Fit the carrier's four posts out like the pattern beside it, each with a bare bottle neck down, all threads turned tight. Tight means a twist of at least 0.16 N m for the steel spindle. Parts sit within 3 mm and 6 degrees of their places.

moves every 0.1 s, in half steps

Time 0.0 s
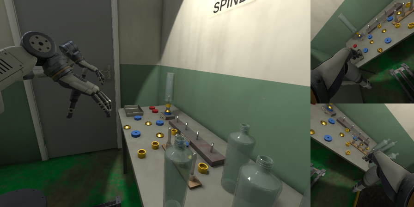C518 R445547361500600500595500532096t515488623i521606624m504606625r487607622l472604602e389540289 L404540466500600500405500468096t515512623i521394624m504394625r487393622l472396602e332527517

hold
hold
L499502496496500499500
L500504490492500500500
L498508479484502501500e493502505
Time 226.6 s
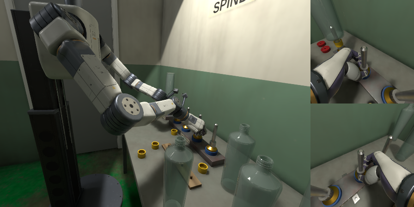C518 R561592420534583544579500439019t511529623i524563626m506564626r490540560l479540554e476542347 L542592475555583487477500403019t517471624i525437626m506437624r490460559l479461553e455542517

R496502512500570500500t508524492i497484494m499483492l500501498e498528596 L502498500500570500500t500473490
R498502512500570498500t509524492r500501498e504520604 L502498500498570500500i497518494r500499498l500499499
R500502512500570498500t511524492l500501498 L502498500498570500500t498474490r500499498l500499499
R502502512500570498500 L502496500498572500500e485448570
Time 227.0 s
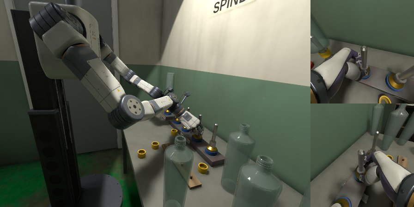C518 R561592420550583526546500411018t509530623i524563626m505564626r491541557l478541552e476546364 L542592475544583466438500421018t519471624i524437626m506437624r490459557l479460552e450535531

R504502510500568500500t513523492m500482491r499501499 L502496500498568500500
R502502508500550500500 L500496500496550500500t495474490r499499499l500499499
hold
Ri498488495m499481491r500502499
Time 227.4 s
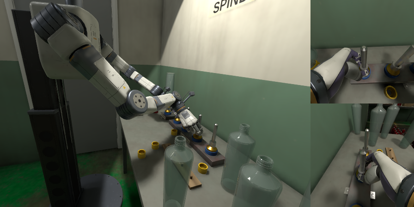C518 R562592420556583508516500401018t513530623i524560625m507565626r490542556l478542551e478544379 L543592476531583453417500444018t521471624i523438626m506437624r490458556l478459551e449528539

Lt492474489i498516494r500499500
hold
R496498502t505514496i498493498m499489496r499500500 Lt495485495i499509497m500506498
R492498498t500501500i500499500m500499500r500499500 L498494498t500499500i500501500m500501500r500501500
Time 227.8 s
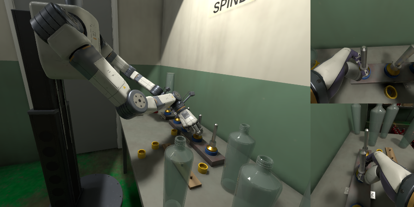C518 R562592420556583508516500401018t513530623i524560625m507565626r490543556l478542551e478544380 L543592476531583454417500444018t521471624i524438626m506437624r490457556l478458551e449528539

R490498496t500498500i500502500m500502500 L500494498498502500500t500502500i500498500m500498500
R492500496500496500500t500496500i500503500m500503500 L500496500500498500500t500504500i499497500m500496500
R496500494500480500500t500491500i500510499m500508499r500499502l500499501 L500498498500480498500t499509499i500489499m500490500r500501502l500501501
R500500492500450500500t501489500i500512499m500508499r500499504l501497503e492508414 L496500496500450500500t496510500i499487499m500488501r500501504l501503503e505536462
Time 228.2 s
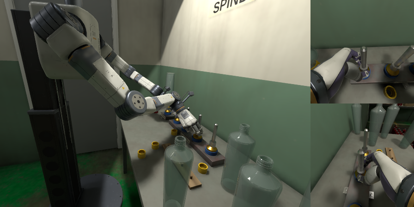C518 R561592420555583511520500402027t513525623i524566626m507570626r490542556l478541551e477545377 L543591476533583454419500442028t520475624i523433626m506432624r490458556l478459551e449528538

R504500488500420500500t502493501i499512499m500506499r500497505l500498505e488504370 L494502492500420500500t496506500i500491499m500494501l501502505
R506502488502396500500t502498501i499505501m500502500r500499506e491486344 L496500490500396500500i500498500r500501506
R506502488502384500500i499500501l500500503e495466342 L496502488500384500500t498499500r500501505l500499504
R508500492502380500500m500499500r500501503l500501503e509442356 L498500488500378500500r500501504l500499503
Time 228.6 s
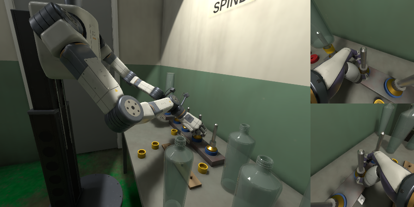C518 R561592419539583540571500430042t515519624i524576626m507575626r490540563l478539556e475544352 L543592475553582479465499406041t516481624i523425626m506426625r490460563l479461556e454540522

R508496494500398500500i500498500r500500502e518436394 L496500490502398500500i500501500r500500502l500500503
R506494496502440498500r500500502l501500502 L496500494502438500500t499500500r500500502
R502496498r500500502
Ll501500501
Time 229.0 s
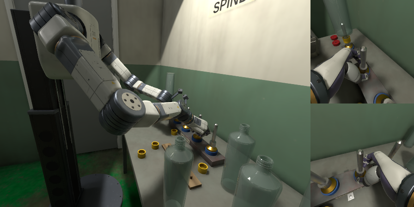C518 R562592419518582554595500468040t515519625i524574626m507575626r490540565l479539558e478536338 L542591474556582506510500401040t515481624i523425626m506426625r490460565l478461559e460544503

Rr500500501l500500501
Rt500505500i500494500m500495500 Lt500496500i500505500m500504500
Lt500495500i500506500
Rt500505500i500494500m500495500 Li500506500m500504500
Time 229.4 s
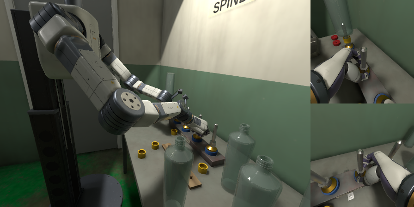C518 R561592419518582554595500468033t515522625i524570626m507571626r490540566l479539559e478536338 L542591475556582506510500401034t515478624i523429626m506429625r490460566l479460559e460544503

Rt500505500i500494500m500494500 Lt500496500i500506500m500504500
Rt500504500i500494500m500494500 Lt500496500i500506500m500504500
Rt500505500i500494500m500494500 Li500506500m500504500
Rt500505500m500494500 Lt500496500i500506500m500504500
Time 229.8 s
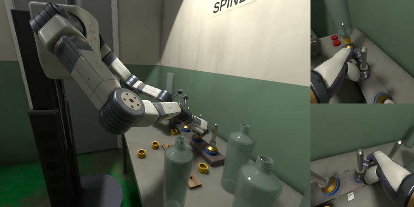C518 R561592419518582554595500468023t515526625i524565626m507565626r490540566l478539559e478536338 L542591475556582506511500401024t515474624i524435626m506433625r490460566l479460559e460544503

Rt500505499i500496499m499498499 Lt500496500i500501499m500504500
Rt501516495i499492497m499493497r500500498l500500498 Lt500501500m500504500
Rt502526490i498487495m499489494r500500497 Lt500495499i499506499m500501500
Rt503529489i497485495m499487494l501500497 Lt501484495i499512497m500506497r500500498l500500498
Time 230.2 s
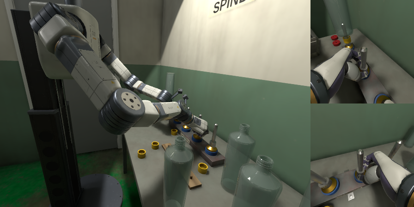C518 R561592419518582554595500468020t515528624i524563625m506564625r490540565l478540558e478536338 L542591475556582506511500401023t515473625i524436626m506436626r490460566l479460559e460544503

Ri497485495m499486494r500500497 Lt502474491i498516495m500510495r500500497
R500498498500502500500r500500497l501501498 L500500498500502500500t503472489i498516494m500512494l500500497
R498500500500520500500l501501498 L498500500500522500500t503472490i497516495r500500497
R494500502500544500500r500500497l500500498 L498500502500546500500m499512495r500500497l501499498
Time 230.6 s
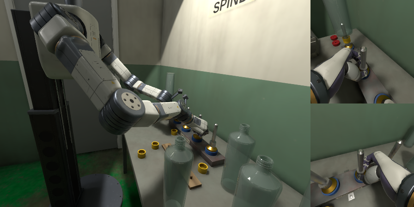C518 R562592419520582553594500465019t515529624i523562625m505563625r490540561l479540555e477536339 L542592475556582504507500400018t516471624i525438626m507436624r490460563l479460556e459544504

R492500506500564500500l500500498e485544560 L498498502500562500500i497516494l501499498e472484588
R492500508500570500500e493540576 L498498502500568500500t500473490r500500497l500499498
R494500506500570500500m500483492r500501497l500501498e498532584 L498498500500568500500
R494502506500570500500t510525491l500501498 L498498500498570500500t496472489m501510497r500499497l500500498
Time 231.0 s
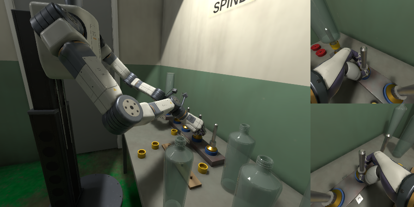C518 R561592420539582541572500431018t508531623i523562626m506567627r490540559l479540553e475544351 L542592475553583482467501405018t522472625i525439626m505438623r490460560l479459554e454540520

R494502506498570500500m500480491 L500496498498572500500
R498502508500570500500 L502496498496574500500t490471489m501508499r500499498l500499498e477454578
R502502512500570500500t514524492i497483494m499483493r499501499l500501499 L506496496496572498500
R506500512500568500500 L508496494496570498500t495473489i496520493r499499499l500499498
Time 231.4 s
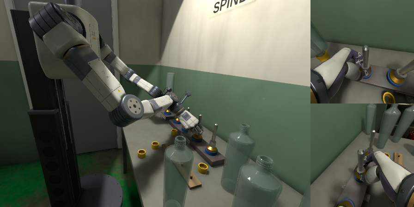C518 R561592420553583520536500407017t506533622i524564626m508565626r490541557l478541551e476546370 L541592476540583462430500428019t519471624i526435626m505439623r490459557l478459552e449532535

R504502508500548500500t518523492i497482493m498482491 L508496492498550498500
R506502506m498481491r500502499 Lt504478491i495522492r500499499
Rt523522493m498480490 Lt509481493i495520494m500509497r500499499
hold
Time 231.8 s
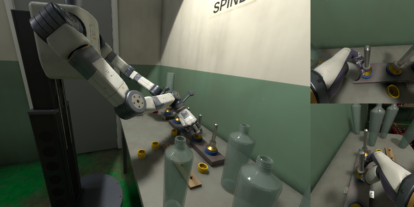C518 R561592420555583509516500401016t503534621i524564626m507567627r490543556l478542551e477545379 L541592478531583454417500444008t509462621i524436626m506442623r490458556l478458551e448528540

Rt524522493i497481493m498479490
R504502502t513512497i498489496m499488495 Lt509479492i497521493m500509496r500499500
R500500498t501501500i500499500m500499500 L502498480
R502500496t499498500i499502500m501503501 Lt508478491i497522493
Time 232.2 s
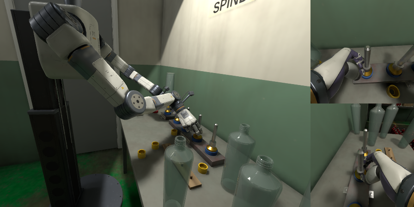C518 R561592420555583509516500401016t504534621i525565626m506565626r490543556l478542551e476545379 L541592478531583454417501444007t509462622i523437627m506443623r490457556l478458551e448528540

R502502496500498498500t499496500i499503500m501506501
R504504496500480498500t502490501i500510499m501510500r500499502l500499501e501502464
R504504492500450500500t508486502i499511499m500509499r500498505l500498504
R504502486500418500500t510489502i500507499m500504499r500499504l501497504
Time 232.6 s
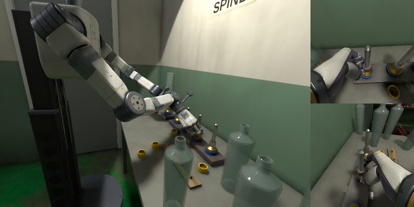C518 R561592420554582516528499404034t506525622i524573626m507575626r490542557l478541552e476546373 L542592478532583454417501444007t509463622i523437627m506444623r490457556l478458551e448528540

R504500486502396500500t508494502i500501500r500498506l501498505e489490346
R506500488502386500500t505499501r500499505l500500503e497464342
R508500490502380500500i500499500l500500503e511440358
R508498492502398500500l500500503e518436394
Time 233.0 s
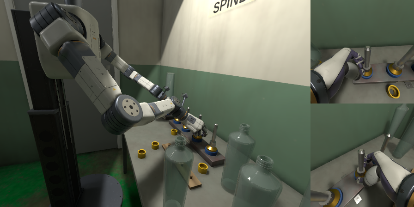C518 R561593420531583546583500444041t514519624i524575626m507575626r490541564l478540557e476541345 L542592478532583454417501444007t509462622i523437627m506444623r490457556l478458551e448528540

R506494492502440500500t501500500m500499499r500500502
R502496496502476500500
hold
hold
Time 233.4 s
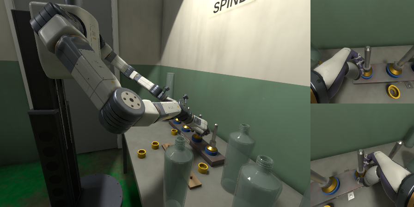C518 R561592419518583553595500469040t515519624i524575626m507574625r490541566l478539559e478536338 L542592478532583454417501444002t507459621i523437627m506446622r490457556l478458551e448528540

Lt510481493i497523492m500507497
hold
hold
R502502494
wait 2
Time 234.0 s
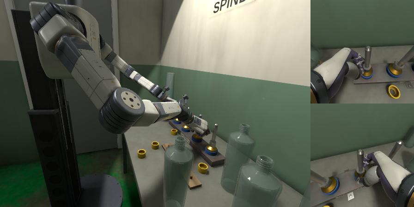C518 R562592419518583553595500469040t515519624i524575626m507574625r490541566l478539559e478535338 L542591478531583454417501444001t508458621i525438628m506447622r490457556l478458551e448528540

hold
Rt500504500i500495500m500496500
Rt500505500i500494500
Rm500496500
Rt500504500i500494500m500496500
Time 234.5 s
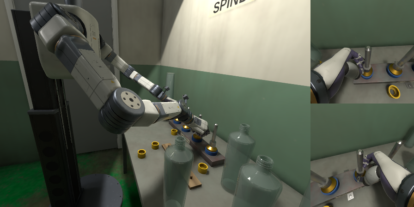C518 R562592419518583554595500469032t515523624i524569626m507570625r490541566l478539559e478535338 L542591478531583454417501444001t508458621i525438628m506447622r490457556l478458551e448528540

Rt500504500i500494500m500496500
Ri500494500m500496500
Rt500504500i500494500m500496500
Rt500499500i500499500m500496501
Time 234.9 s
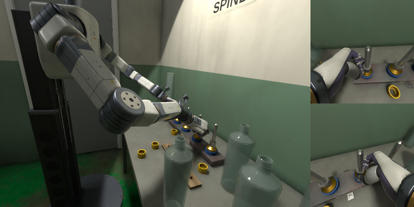C518 R562592419518583554595500469024t515526624i524564626m507566625r490541566l478539559e478535338 L542591478531583454417501444001t508458621i525438628m506447622r490457556l478458551e448528540

Rm500496500
Rm500495500
Rt501510498i499492498m500496498
Rt502521494i498488496m499492496r500500497l501500497
R498500498500502500500t502522494i498487496m499491496
R496500500500522500500m499491496r500500497
